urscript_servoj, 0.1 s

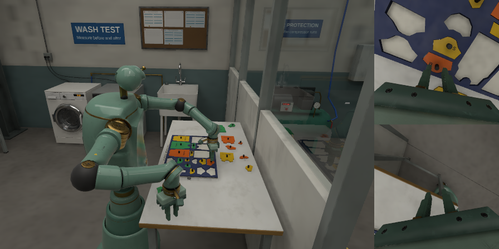R joints 73 99 -82 126 112 -92 -68, 300 -446 124, 0 0 -100, -83 -56 0, 26. L joints 90 19 -108 67 116 -82 77, 557 132 40, 0 0 -100, -8 100 0, 26. Torso joints 367. Base. Camera 314 -1167 827, 6 92 -39, 100 -6 1
servoj([1.2798, 1.7213, -1.4264, 2.2048, 1.9524, -1.6046, -1.1952]) # right
rq_move(195) # right
servoj([1.5649, 0.3294, -1.8864, 1.1764, 2.0245, -1.4337, 1.3430]) # left
rq_move(195) # left
set_torso([0.367])
set_base([0.000, 0.000, 0.0000])

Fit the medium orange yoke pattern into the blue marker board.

servoj([1.6234, 0.3489, -1.8743, 1.2212, 2.0758, -1.4933, 1.3782]) # left
